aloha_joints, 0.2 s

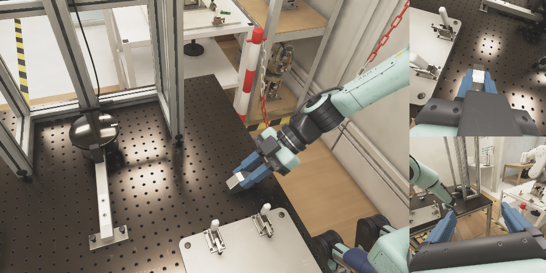R joints -27 -33 -15 134 62 41 69, 237 -71 328, 48 86 -17, 88 -46 14, 94. L joints 121 -37 91 132 -64 27 133, 212 444 40, -5 75 -66, 100 7 0, 23. Torso joints 214. Camera -100 674 596, 61 -25 -75, -33 -94 5
[2.115, -0.644, 1.580, 2.300, -1.109, 0.463, 2.329, 0.25, -0.464, -0.571, -0.264, 2.330, 1.079, 0.718, 1.209, 1.00, 0.214]

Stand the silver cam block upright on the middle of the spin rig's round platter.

[2.077, -0.604, 1.549, 2.284, -1.098, 0.502, 2.282, 0.00, -0.464, -0.572, -0.263, 2.331, 1.079, 0.718, 1.210, 1.00, 0.214]
